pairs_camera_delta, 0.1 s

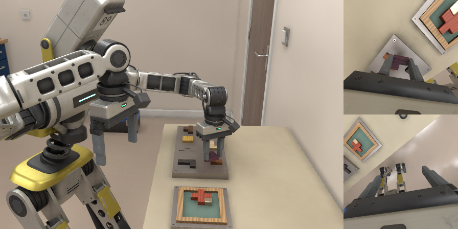R -122 75 741, 0 93 37, -46 33 -83, 110. L 140 136 1112, 0 93 38, -91 16 -39, 41. Base. Camera 620, 0 -93 -37

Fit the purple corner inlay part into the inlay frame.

R: position x=+0 y=+0 z=+0 | L: position x=-1 y=+8 z=-20 rotation rx=-0.5 ry=-8.5 rz=-3.7 grip=-8 | base forward=+0 left=+0 turn_left=+0.0
